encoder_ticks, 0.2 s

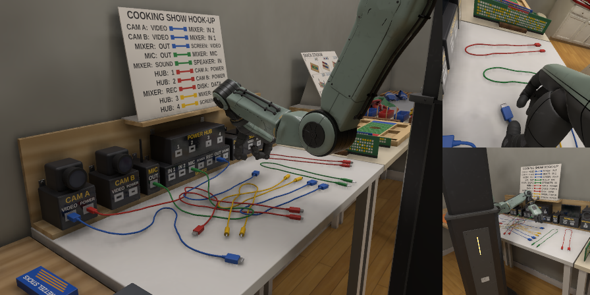R joints 71 18 87 -35 -104 105, 135 -536 57, 7 -20 -98, -100 1 -8, 15, tips 22 32 128, 23 80 130, 8 52 89, -13 48 80. Torso joints 720. Base. Camera 624 500 426, -33 -90 -27, -94 35 -1
2858,2250,3035,1646,868,3242,15,22,32,128,23,80,130,8,52,89,-13,48,80,720,0,0,2048

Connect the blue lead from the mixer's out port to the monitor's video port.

2847,2281,2975,1632,815,3436,16,23,32,128,23,80,130,8,53,89,-13,48,80,720,0,0,2048
